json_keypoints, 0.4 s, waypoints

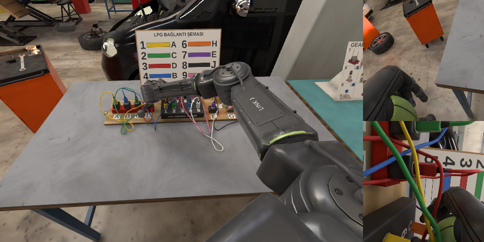R 675 -346 889, 6 -75 -65, 100 6 2, 15, tips 16 26 125, 15 67 125, 6 44 71, -10 41 64, -22 40 57. L 401 364 1036, 3 -16 -99, -98 -18 0, 11, tips 15 -28 124, 15 -66 125, 6 -43 75, -10 -40 66, -22 -39 59. Base. Head -33 45. Camera 91 -42 1376, 59 -38 -71, -54 -84 0
{"right": {"points": [667.5, -255.1, 967.2, 657.5, -346.6, 888.2, 692.0, -344.5, 888.9], "thumb": [15.7, 25.6, 124.7], "index": [15.0, 66.5, 125.2], "middle": [6.1, 43.8, 71.5], "ring": [-9.9, 40.9, 63.8], "little": [-21.7, 40.1, 57.5]}, "left": {"points": [397.9, 383.4, 1154.4, 385.8, 361.1, 1036.0, 416.6, 366.7, 1036.0], "thumb": [15.0, -28.2, 124.3], "index": [15.2, -65.7, 125.4], "middle": [5.8, -43.2, 74.6], "ring": [-10.0, -40.1, 66.0], "little": [-21.7, -39.4, 59.5]}, "base": [0.0, 0.0, 0.000], "head": [-0.572, 0.790]}

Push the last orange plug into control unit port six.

{"right": {"points": [666.7, -254.5, 966.9, 658.7, -347.1, 889.4, 691.0, -344.4, 889.5], "thumb": [15.2, 28.7, 123.8], "index": [14.9, 63.2, 125.3], "middle": [6.0, 43.7, 73.8], "ring": [-9.9, 40.9, 65.0], "little": [-21.7, 40.1, 59.2]}, "left": {"points": [397.9, 383.1, 1154.4, 385.9, 360.9, 1036.0, 416.7, 366.6, 1036.0], "thumb": [14.9, -28.2, 124.3], "index": [14.9, -65.7, 125.3], "middle": [5.7, -43.3, 74.7], "ring": [-10.1, -40.0, 66.0], "little": [-21.3, -39.7, 58.7]}, "base": [-0.1, 0.0, -0.001], "head": [-0.571, 0.790]}
